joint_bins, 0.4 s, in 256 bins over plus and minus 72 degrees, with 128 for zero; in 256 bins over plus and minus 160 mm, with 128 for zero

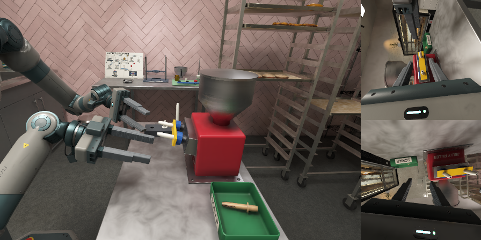R joints 19 15 -47 131 -32 -80 61, 612 -81 152, 97 -1 -24, 7 96 26, 62. L joints 11 37 -28 132 -150 38 -69, 581 100 155, 74 -64 -19, -24 0 -97, 56. Torso joints 780. Base. Camera 662 -536 440, 7 91 -40, 100 -6 4

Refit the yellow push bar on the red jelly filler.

128 128 128 128 128 128 128 124 127 128 129 128 129 128 127 111 128 128 128 128
